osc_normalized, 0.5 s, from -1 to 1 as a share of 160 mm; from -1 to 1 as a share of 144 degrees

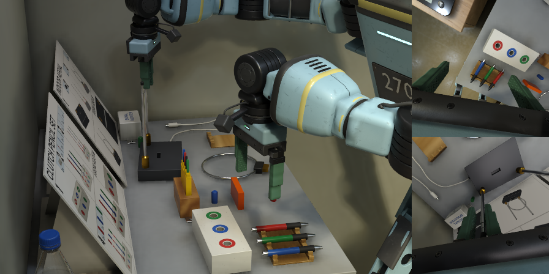R 464 -570 207, -2 0 -100, 64 77 -2, 17. L 485 19 211, 0 0 -100, 0 -100 0, 110. Base. Camera 1068 978 795, -41 -82 -41, -90 45 0

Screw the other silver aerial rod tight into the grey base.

[-0.002, -0.001, 0.000, 0.005, 0.002, 0.190, 0.88, 0.000, 0.000, 0.000, 0.000, 0.000, 0.000, -1.00, 0.000, 0.000, 0.000]
